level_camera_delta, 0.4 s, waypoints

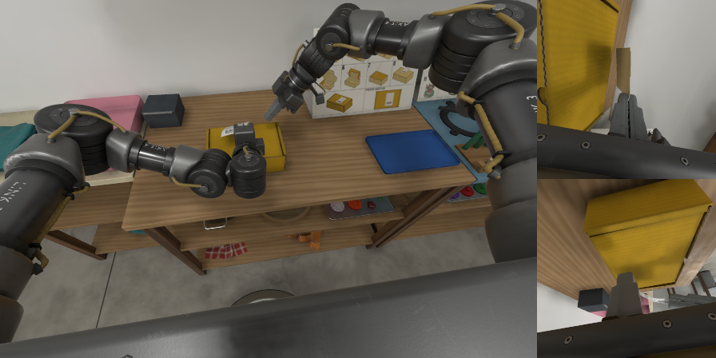R 2 428 536, -58 82 -4, 14 5 -99, 0. L -69 417 455, -14 29 95, -2 -96 29, 0. Base. Head -8 55. Camera 569, 0 82 57, 100 0 0

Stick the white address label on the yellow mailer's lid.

R428518496500500500501 L518543493500498501501 B500500500
